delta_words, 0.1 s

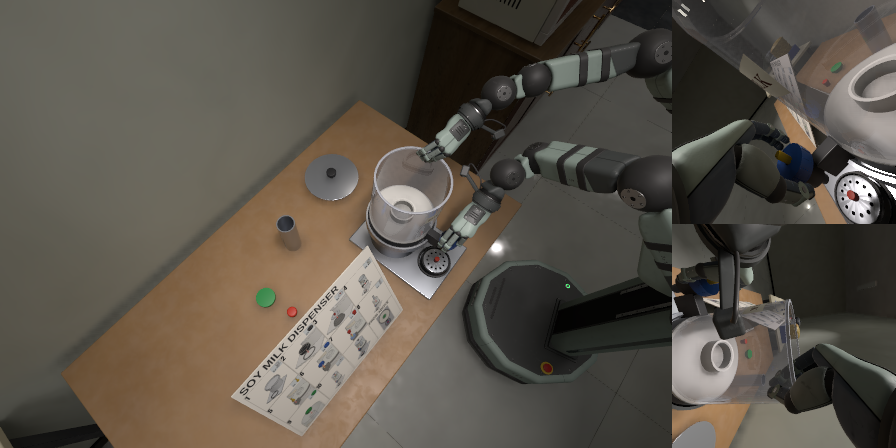R 202 706 488, -56 83 5, -48 -28 -83, 0, tips 13 31 104, 18 40 104, 4 42 103, -11 47 102. L 269 822 325, -14 98 -16, 64 21 74, 58, tips 13 -4 104, 20 -74 105, 6 -75 105, -8 -34 55. Base. Camera 1030, -2 91 41, 100 3 0

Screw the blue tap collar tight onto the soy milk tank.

R right 0 tipaway 0t508538477i498483491m501487491r502489495 L left 1 down 1 near 3 cw 2 close 9t500495500i500505500m500505500r500500500 B500500500
